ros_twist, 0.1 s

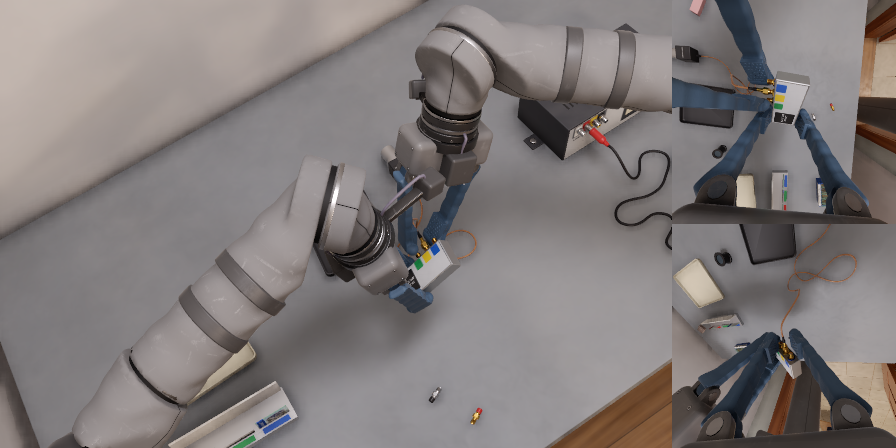R 531 -17 176, -20 33 -92, -1 -94 -33, 18. L 490 21 156, 1 -29 -96, -100 1 -1, 37. Camera 113 148 967, 52 -8 -85, -37 -92 -14

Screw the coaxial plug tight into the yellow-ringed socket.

right_twist: {linear: {x: 0.000, y: -0.002, z: -0.001}, angular: {x: 0.18, y: 0.06, z: 0.00}}
right_gripper: {position: 0.018}
left_twist: {linear: {x: 0.000, y: 0.001, z: 0.000}, angular: {x: -0.12, y: 0.00, z: 0.00}}
left_gripper: {position: 0.020}
